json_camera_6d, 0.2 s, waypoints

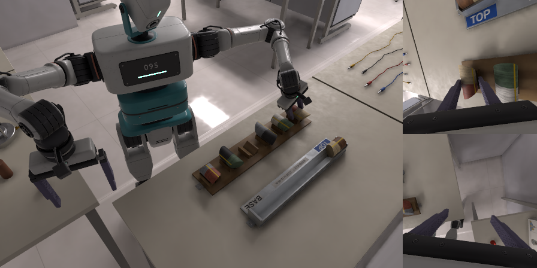R -297 151 718, 3 69 72, -94 27 -22, 128. L 411 -99 1217, 38 38 84, -67 74 -3, 52. Base. Camera 874, -3 -69 -72
{"right": {"position": [-0.297, 0.151, 0.718], "rotation": [0.344, 0.672, -0.656, -0.939, 0.265, -0.220], "gripper": 0.128}, "left": {"position": [0.411, -0.099, 1.217], "rotation": [0.635, 0.554, -0.538, -0.674, 0.738, -0.035], "gripper": 0.052}, "base": [0.000, 0.000, 0.000]}

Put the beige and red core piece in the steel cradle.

{"right": {"position": [-0.297, 0.150, 0.719], "rotation": [0.344, 0.672, -0.656, -0.939, 0.265, -0.220], "gripper": 0.128}, "left": {"position": [0.415, -0.101, 1.217], "rotation": [0.634, 0.553, -0.540, -0.711, 0.692, -0.125], "gripper": 0.041}, "base": [0.000, 0.000, 0.000]}
